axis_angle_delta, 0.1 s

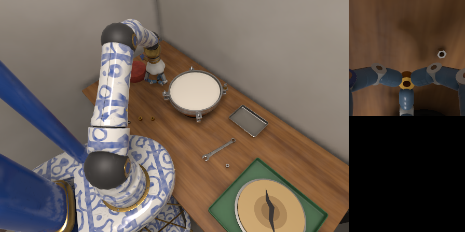R 306 507 825, -1 0 -100, 100 -4 -1, 13, tips 0 -15 131, 13 7 132, -12 7 132. Base. Camera 191 -252 1642, 13 54 -83, 94 -33 -7

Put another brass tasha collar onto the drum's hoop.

position: 2.3 -0.3 5.0; rotation: -0.01 -0.01 1.00 3.6; gripper: 0.0; thumb: 0.0 0.4 -0.2; index: -0.8 -0.3 -0.4; middle: 0.6 -0.4 -0.5
base: 0.0 0.0 0.0
